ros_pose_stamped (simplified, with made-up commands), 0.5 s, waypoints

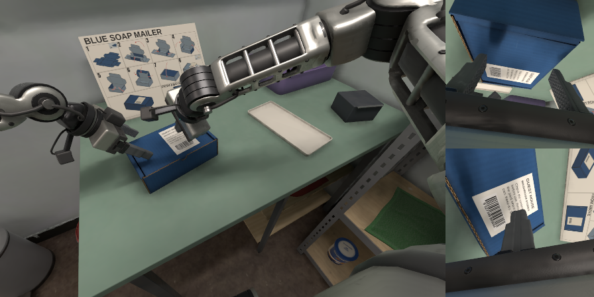R 524 -53 130, 58 20 -79, 75 26 61, 0. L 522 58 109, 20 -53 -82, 95 30 4, 89. Base. Head -20 46. Camera 115 -28 451, 66 -24 -72, -34 -94 0
right_pose: {position: {x: 0.5244, y: -0.0526, z: 0.1302}, orientation: {x: 0.550, y: 0.770, z: 0.263, w: 0.190}}
right_gripper: {position: 0.0000}
left_pose: {position: {x: 0.5224, y: 0.0581, z: 0.1095}, orientation: {x: 0.568, y: 0.767, z: -0.161, w: 0.251}}
left_gripper: {position: 0.0890}
base: {forward: 0.0000, left: 0.0000, turn_left: 0.000}
head: {pan: -0.349, tilt: 0.798}

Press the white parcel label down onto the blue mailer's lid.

right_pose: {position: {x: 0.5866, y: -0.0317, z: 0.1054}, orientation: {x: 0.558, y: 0.782, z: 0.225, w: 0.163}}
left_pose: {position: {x: 0.5164, y: 0.0649, z: 0.0801}, orientation: {x: 0.558, y: 0.773, z: -0.164, w: 0.255}}
left_gripper: {position: 0.1000}
head: {pan: -0.348, tilt: 0.797}
